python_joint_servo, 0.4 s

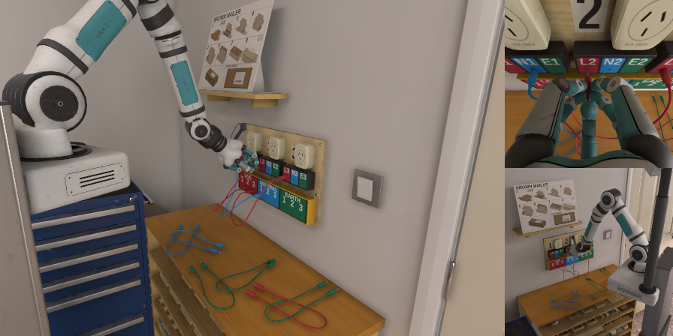R joints 3 34 124 31 -32 130, 656 -100 301, 72 -31 -62, -70 -34 -63, 15, tips 0 -18 147, 18 -6 147, 5 5 143, 12 -17 93, -9 -5 144. Torso joints 942. Camera -250 -697 593, 81 53 -26, 55 -84 2
arm.servo_j([0.053, 0.593, 2.171, 0.549, -0.555, 2.266])
arm.gripper.move(0.015)
arm.move_thumb(0.000, -0.018, 0.147)
arm.move_index(0.018, -0.006, 0.147)
arm.move_middle(0.005, 0.005, 0.143)
arm.move_ring(0.012, -0.017, 0.093)
arm.move_little(-0.009, -0.005, 0.144)
torso.move(0.942)

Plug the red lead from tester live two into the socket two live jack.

arm.servo_j([0.061, 0.599, 2.147, 0.552, -0.539, 2.252])
arm.gripper.move(0.012)
arm.move_middle(-0.002, -0.003, 0.136)
arm.move_ring(0.013, -0.017, 0.093)
arm.move_little(-0.001, 0.001, 0.138)
